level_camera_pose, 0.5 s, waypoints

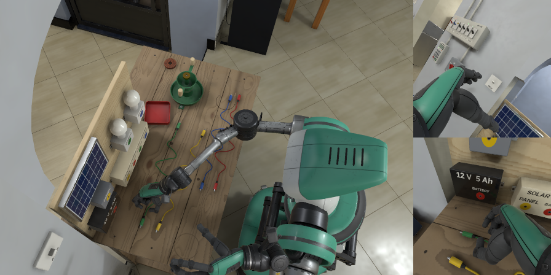R -177 1372 344, -16 85 -51, -95 0 31, 13, tips 17 27 106, 18 67 108, 6 43 74, -10 40 66, -22 39 60. L -7 921 145, -85 12 51, 52 33 79, 96, tips 15 12 123, 21 -106 124, 4 -106 125, -13 -107 122, -28 -104 102. Base. Camera 1423, 4 90 43, 100 -4 0
R456843336484585449405500531013t500500500i500500500m500500500r500500500l500500500 L498730286415512551552533579096t500500500i500500500m500500500r500500500l500500500 B500500500

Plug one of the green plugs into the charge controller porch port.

R456843337483584449405499531013t500500501i499501500 L499730287415512551552533579096
